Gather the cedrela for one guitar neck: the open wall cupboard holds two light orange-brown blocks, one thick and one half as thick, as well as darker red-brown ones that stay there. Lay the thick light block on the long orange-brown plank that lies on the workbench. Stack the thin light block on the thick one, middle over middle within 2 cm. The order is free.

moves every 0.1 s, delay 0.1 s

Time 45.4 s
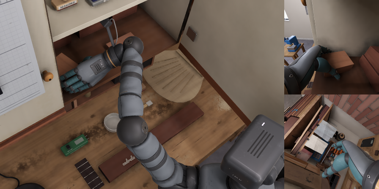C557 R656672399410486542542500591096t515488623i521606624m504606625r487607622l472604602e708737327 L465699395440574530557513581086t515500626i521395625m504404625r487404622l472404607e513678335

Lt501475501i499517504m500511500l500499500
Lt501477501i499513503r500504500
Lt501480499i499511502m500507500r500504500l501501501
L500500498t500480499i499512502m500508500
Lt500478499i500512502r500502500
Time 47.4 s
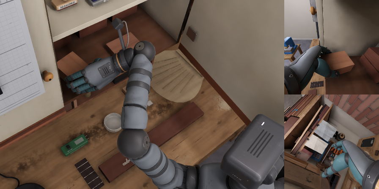C557 R656672399410486542542500591096t515488623i521606624m504606625r487607622l472604602e708737327 L474691388446575539567510573070t516493626i521408626m504409625r488409622l473409608e514676326

L524491483502517497500
L524493484502518496500
L523494484502518496500
L522496485501518497500
L522497487501518497500
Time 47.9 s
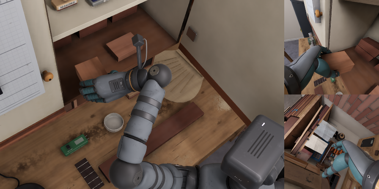C557 R656672399410486542542500591096t515488623i521606624m504606625r487607622l472604602e708737327 L488688380467575557588503547070t516493626i521407627m504409625r487409622l473409608e510680308

L521499489501518496500
L520502490500518496500
L519505492500518497500t500463494
L518507494500517497500
L518509496500517497500
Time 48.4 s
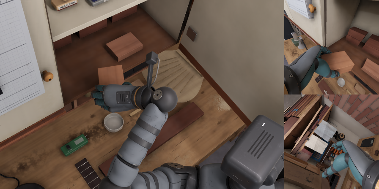C557 R657672399410486542542500591096t515488623i521606624m504606625r487607622l472604602e708737327 L500689375494576564599497514070t516493626i521407627m504409625r487409622l473409608e503689299

L518512498499518497500
L517515501499518497500e489516496
L517518504499518497500e493515493
L517523506498518498500e491516496
L517527510498518498500e486520505
